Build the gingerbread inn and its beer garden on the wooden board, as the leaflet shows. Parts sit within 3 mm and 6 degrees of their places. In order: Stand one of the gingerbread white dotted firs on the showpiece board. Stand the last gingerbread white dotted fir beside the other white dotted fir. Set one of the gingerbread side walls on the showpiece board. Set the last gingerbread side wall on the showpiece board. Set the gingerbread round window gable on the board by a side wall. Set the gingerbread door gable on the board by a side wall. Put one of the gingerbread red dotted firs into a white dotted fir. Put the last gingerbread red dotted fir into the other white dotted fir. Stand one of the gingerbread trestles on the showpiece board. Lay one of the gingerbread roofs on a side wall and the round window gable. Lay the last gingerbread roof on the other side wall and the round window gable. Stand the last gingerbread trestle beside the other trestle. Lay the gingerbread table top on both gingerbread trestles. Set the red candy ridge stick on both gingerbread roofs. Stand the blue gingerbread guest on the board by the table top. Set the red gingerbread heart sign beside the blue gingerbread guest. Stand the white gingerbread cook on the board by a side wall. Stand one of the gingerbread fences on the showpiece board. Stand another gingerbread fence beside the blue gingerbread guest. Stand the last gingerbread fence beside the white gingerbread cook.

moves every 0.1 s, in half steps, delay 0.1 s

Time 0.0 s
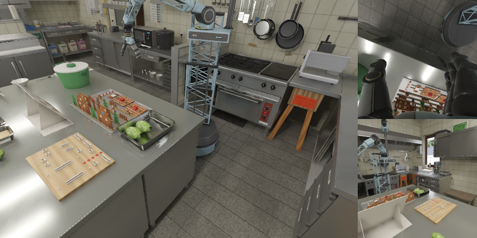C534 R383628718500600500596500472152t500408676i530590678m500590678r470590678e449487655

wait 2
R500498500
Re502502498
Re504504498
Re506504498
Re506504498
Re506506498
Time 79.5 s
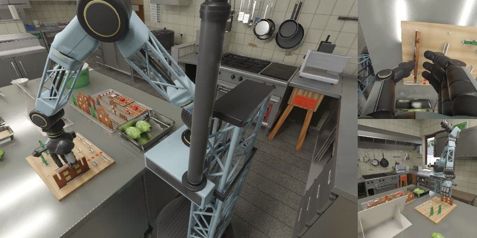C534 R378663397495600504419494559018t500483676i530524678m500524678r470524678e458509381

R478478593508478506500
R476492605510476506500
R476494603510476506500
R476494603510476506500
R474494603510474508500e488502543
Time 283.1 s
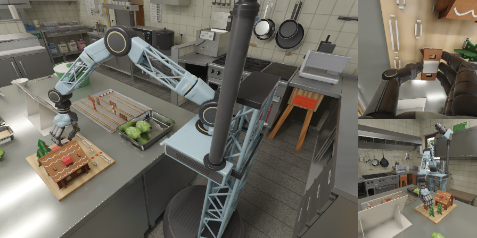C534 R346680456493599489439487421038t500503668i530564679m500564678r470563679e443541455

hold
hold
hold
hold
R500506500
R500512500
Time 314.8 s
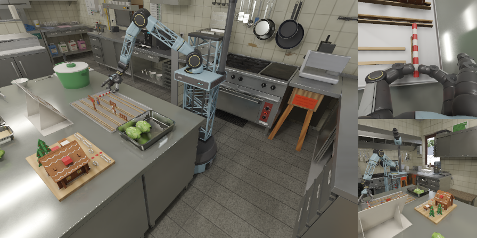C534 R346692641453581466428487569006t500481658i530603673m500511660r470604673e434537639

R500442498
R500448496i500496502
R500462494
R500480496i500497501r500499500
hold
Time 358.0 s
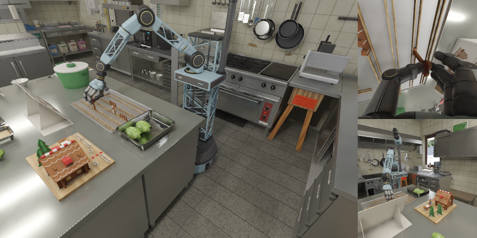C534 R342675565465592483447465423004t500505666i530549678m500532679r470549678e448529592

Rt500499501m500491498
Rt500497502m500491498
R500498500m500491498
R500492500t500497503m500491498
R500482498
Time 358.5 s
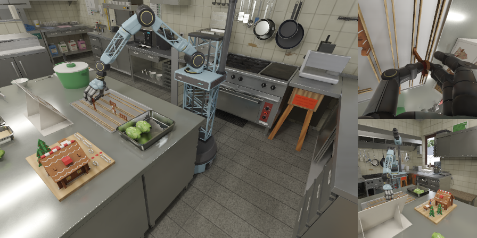C534 R342674565465592483447465423002t500502668i530549678m500528679r470549678e448529593

R504472488t500500502
R509468478502500498500
R509476474
R507488476
R504496488
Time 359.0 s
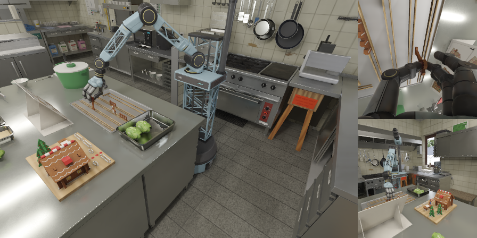C534 R344668561465592483447466423003t500500671i530549678m500526679r470549678e452526589

hold
hold
hold
R505498486
R511496466
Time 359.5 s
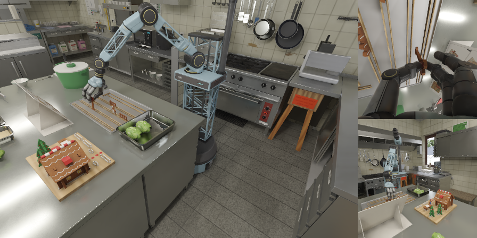C534 R344667560466592483446466423003t500500671i530549678m500526679r470549678e453526588

R520494439502500500500
R527494419504500498500e535510429
R530494405
R532492401502502498500
R532494403504502498500
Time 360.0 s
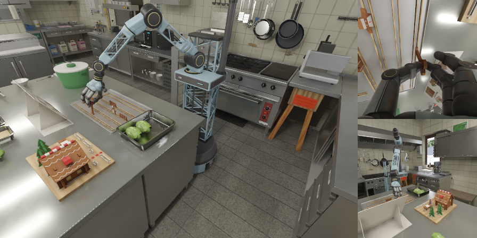C534 R351666540467593485446468422003t500500671i530549678m500526679r470549678e460528575

R532496401
R532496401502500498500
R530492403502500498500
R532494403504500498500
R532494401e538528438
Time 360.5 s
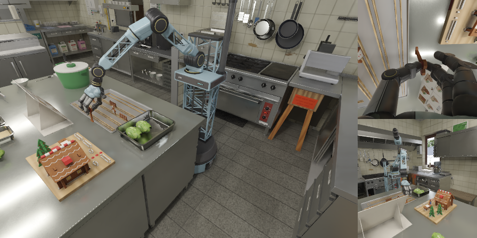C534 R360664513469594488445471422003t500500671i530549678m500526679r470549678e470533557

R532494401502500500500e536532443
R530494403502500500500e532532449
R530494405502500498500e528536453
R532494401502500498500
R532494403502500498500
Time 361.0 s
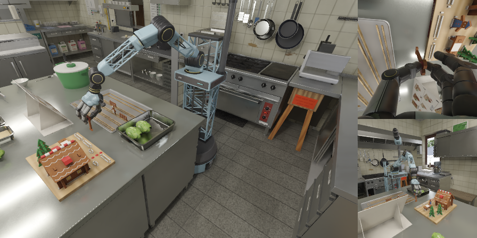C534 R368663486470595490444474421003t500500671i530549678m500526679r470549678e479541543

R532494401
R530494403502500500500
R530494403502500498500
R530496407502500498500
R529498413
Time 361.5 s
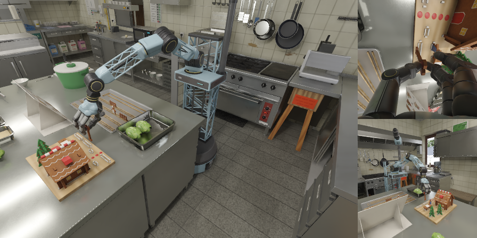C534 R377661460472596493443477421003t500500671i530549678m500526679r470549678e484554532

R521506427500498500500
R514514447
R505520472500500498500
R502520490
R498512498
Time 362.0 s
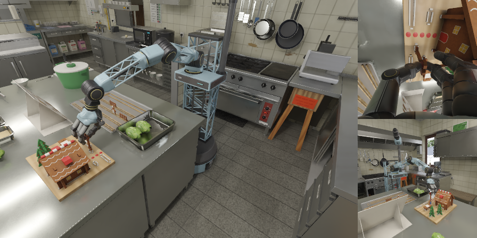C534 R382664445473596494443479421003t500500671i530549678m500526679r470549678e483568526

hold
hold
hold
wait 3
R498500500500500498500
R498502500502500496500
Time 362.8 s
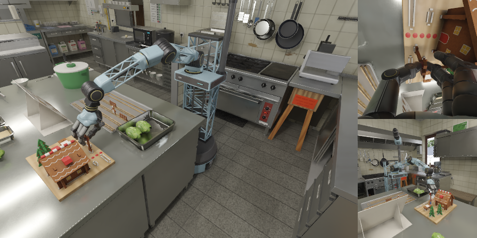C534 R382665445473596493443478421003t500500671i530549678m500526679r470549678e482569526

R498508500502498496500
R500514500
R500514498500500498500
R500512500
R498508500
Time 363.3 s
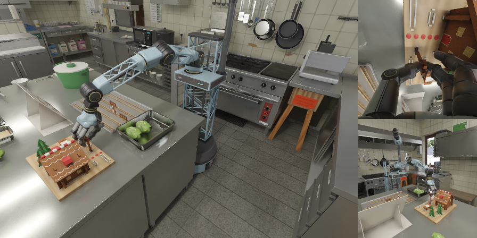C534 R382667445476597494443481420003t500500671i530549678m500526679r470549678e480572526

hold
hold
hold
hold
Rt500497502m500505500
Rt500495503m500505499
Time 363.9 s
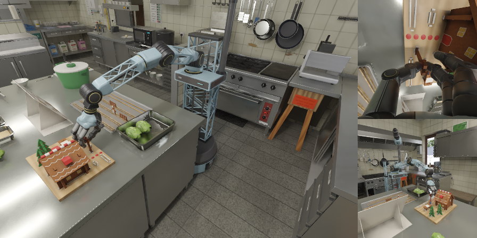C534 R381668444476597494443481420003t500500671i530549678m500526679r470549678e479573526

Rt500494503
Rm500505500
Rt500498500m500507500
hold
hold
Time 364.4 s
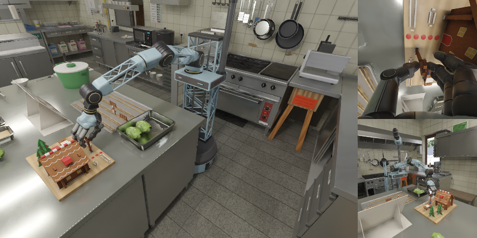C534 R381669445476597494443481420017t500494674i530549678m500534678r470549678e479573526

Rm500501500
hold
hold
R500486500
R500468502
R500440504
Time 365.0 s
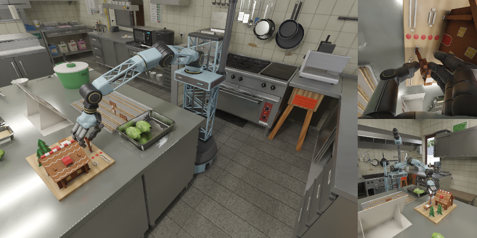C534 R381668444476597494443481420019t500494673i530549678m500537678r470549678e479572526

R500426510502504500500e510468506
R496442538502516500500e516460505
R493476570504530498500e518460505
R491496584504536496500
R493504586506536496500
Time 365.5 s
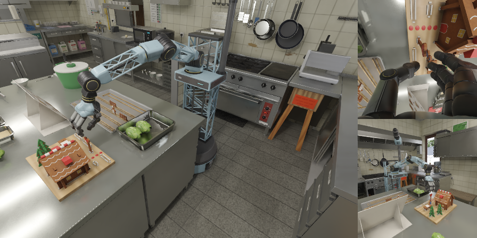C534 R380654453476597498434482427019t500494673i530549678m500537678r470549678e483562528

R495510586506536496500
R495510586506536496500
R495508586506536498500
R497508586506536498500
R501508582506536496500
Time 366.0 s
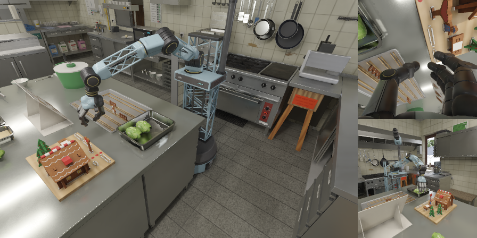C534 R379656477480598509413487453019t500494673i530549678m500537678r470549678e486554530

R501508582506536496500
R501508582506538496500
R503508580506536496500e500500500
R503508580506536496500
R505508578506536496500
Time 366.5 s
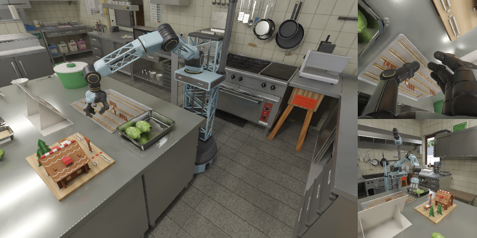C534 R379658500488597519401491485019t500494673i530549678m500537678r470549678e486551532

R505506578506536498500
R505506576506536498500
R507508574506536496500
R505508574506536496500
R505506574506536496500
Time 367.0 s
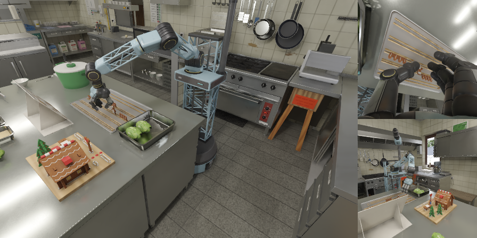C534 R381661521499597526402494520019t500494673i530549678m500537678r470549678e484550534

R509506570504536496500
R509506568504534496500e486504505
R507506564506532496500
R506512552506528498500
R504516542504522498500
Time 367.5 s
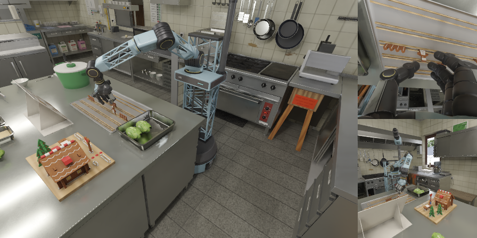C534 R383662540511595528414495550019t500494673i530549678m500537678r470549678e480550536

R505518528502516498500
R503518514
R500512504500502500500
R500504502
hold
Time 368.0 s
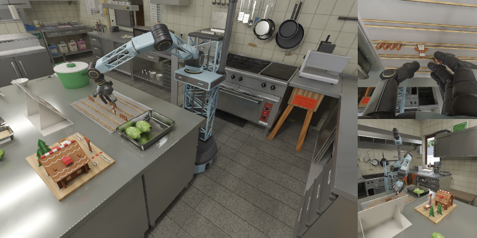C534 R384667546515595528421495561019t500494673i530549678m500537678r470549678e478552536

hold
Rt500495502i500494500m500506500r500510500
hold
hold
Rr500505500
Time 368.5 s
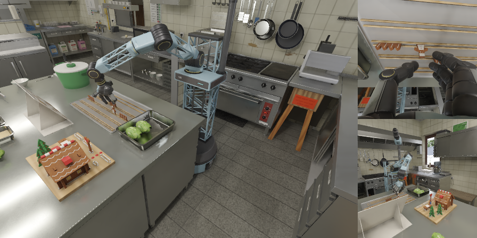C534 R384667547515595528421495561027t500491675i530544678m500541678r470557678e478552536

Rt500499500r500504501
hold
Rr500503501
Rr500503501
Rr500503500
Rr500504500
Rr500504500
hold
Rr500503500
Rr500503500
hold
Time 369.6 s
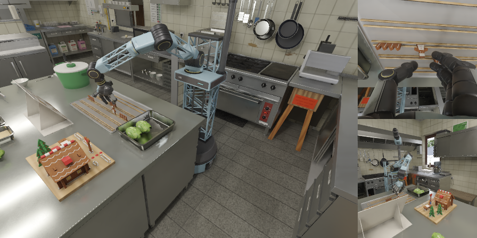C534 R384667547515595528421495561029t500490675i530543678m500542678r470569680e478552536

Rr500502500
Rr500502500
hold
Rr500502500
Rr500502500
hold
Rr500502500
Rr500502500
Rr500502500
Rr500502500
Rr500502500
Rr500502500
Rr500502500
Rr500502500
Rr500502500
Rr500502500
Rr500502500
Rr500502500
R500504500r500502500
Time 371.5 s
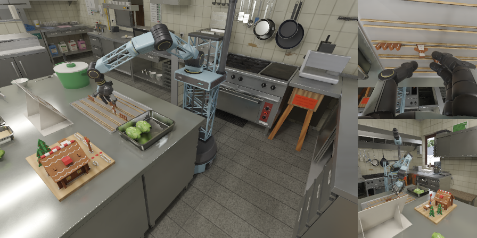C534 R384667547515595528421495561029t500490675i530543678m500542678r470580680e478552536

R500512500500502500500r500502500
R500526500r500503500
R500538500
R500540500r500503500
R498534502r500503499
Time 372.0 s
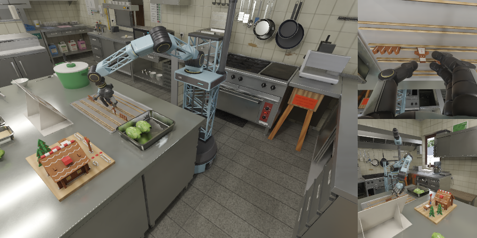C534 R384673547516595528421495561029t500490675i530543678m500542678r470584680e476555536

R496522504r500504499
R492510506r500504499
R492502504
Rr500503499
hold
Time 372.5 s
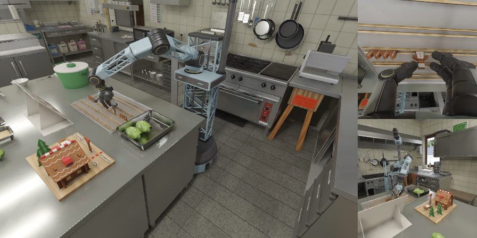C534 R382677548516595528421495561029t500490675i530543678m500542678r470589678e474558536

Rr500501500
Rm500498500
Rm500495501
hold
Rm500495501
Rm500494500
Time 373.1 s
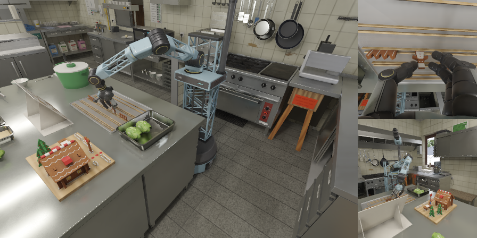C534 R382677548516595528421495561025t500490675i530543678m500538679r470591678e474558536

Rm500494500
Rm500493500
Rm500493500
Rm500493500
Rm500493499
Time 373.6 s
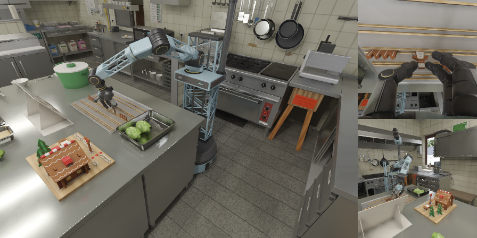C534 R382677548516595528421495561016t500490675i530543678m500529679r470591678e474558536

hold
Rm500492499
hold
Rt500501500m500492498
R500492500t500502500m500491497
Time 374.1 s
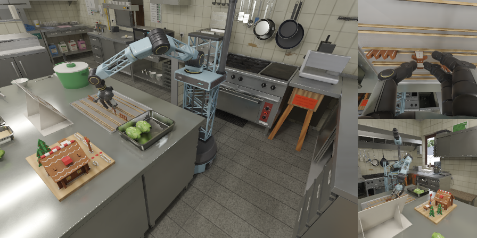C534 R382677548516595528421495561012t500488675i530543678m500524679r470591678e474558536

R500482500t500503500
R502468498500498500500t500505499
R504454492500494500500e518480499
R505458486500490500500
R507472484500490500500
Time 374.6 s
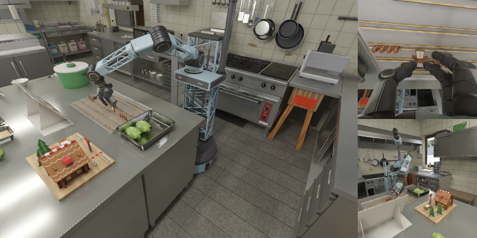C534 R383669546515595528419495559012t500488676i530543678m500523678r470591678e476554536

R504486490502492500500
hold
R500500498500500498500
hold
hold
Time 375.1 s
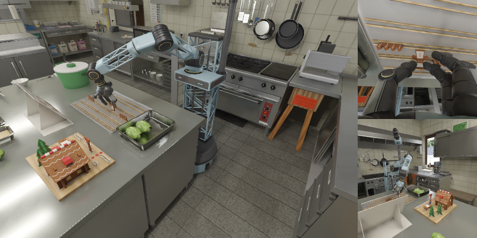C534 R383667544514595529417495555012t500488676i530543678m500523678r470591678e479552536

R504496494500496500500
R505490486500490500500
R509486472500480500500
R512486455500470500500
R516486445500466500500
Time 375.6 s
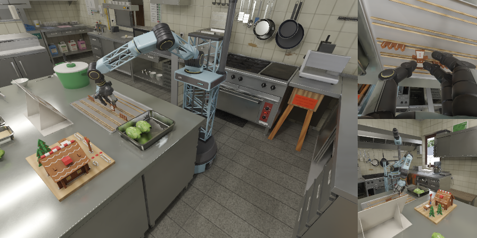C534 R385665540511595530411496545012t500488676i530543678m500523678r470591678e481551535

R518488441500464500500
R518492441500462500500
R516494439498462500500
R516494437498464500500
R516492437500464500500e530498487
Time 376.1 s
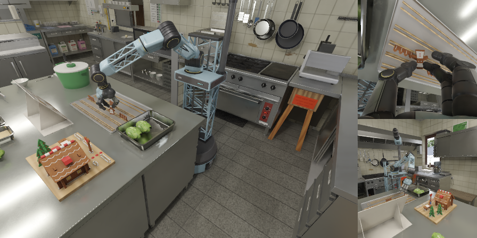C534 R389662524500595531401496512012t500488676i530543678m500523678r470591678e489548533

R517492435500462500500e530498487
R517492433500462500500e526496491
R517492433498464500500e524496493
R517492431498464500500
R519492429498462500500
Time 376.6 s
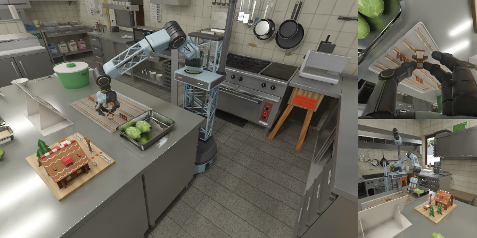C534 R393660506490595529403496477012t500488676i530543678m500523678r470591678e496547530

R517492429500462500500
R517492431500464500500
R519496429498464500500
R515492431498462500500
R510492438500462500500
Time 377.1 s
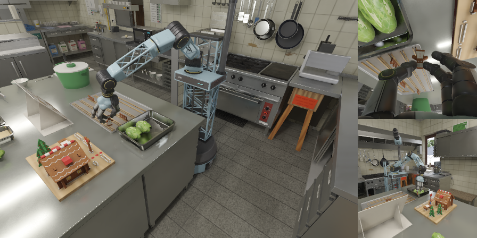C534 R398658486480595523417496444012t500488676i530543678m500523678r470591678e501547528

R502494442500464500500
R500496444498464500500
R492492450498464500500
R490492456500462500500
R486494457500462500500e490504500
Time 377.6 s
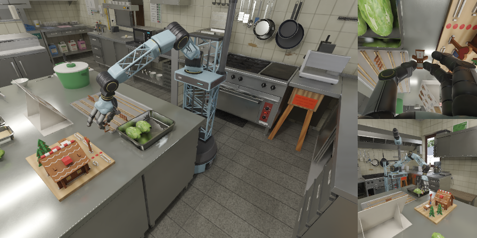C534 R398656470474595515441497419012t500488676i530543678m500523678r470591678e500548528

R484494457498464500500e488506500
R484492459498464500500
R484494461498462502500
R488494458498462502500
R490494458500464500500
